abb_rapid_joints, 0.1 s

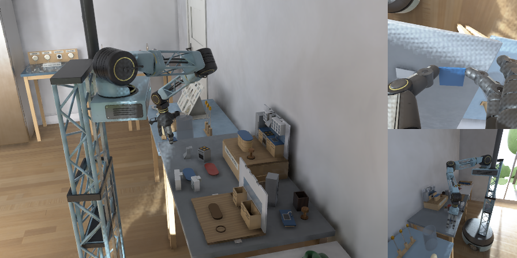R joints -38 97 56 91 -107 59 32, 227 650 76, 12 5 -99, -28 96 1, 51, tips 0 -39 176, 30 94 176, 0 35 178, -30 97 176. Torso joints 895. Base. Camera 301 -1463 1046, 3 92 -40, 100 -5 -3
MoveAbsJ [-38.1,96.7,55.9,90.9,-106.6,59.2,31.8], vmax, fine, tool0;
g_MoveTo 50.7;
Set_thumb [0.0,-38.5,175.6];
Set_index [30.3,94.3,175.9];
Set_middle [0.0,35.5,177.9];
Set_ring [-30.3,97.2,175.6];
Set_torso [894.7];
Set_base [0.0,0.0,0.0];

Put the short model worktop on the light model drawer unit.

MoveAbsJ [-33.0,94.2,54.1,98.6,-109.5,59.7,35.3], vmax, fine, tool0;
g_MoveTo 35.7;
Set_thumb [0.0,-30.1,173.8];
Set_index [30.3,94.4,175.8];
Set_middle [0.0,24.1,175.5];
Set_ring [-30.3,95.8,176.3];
Set_torso [895.5];
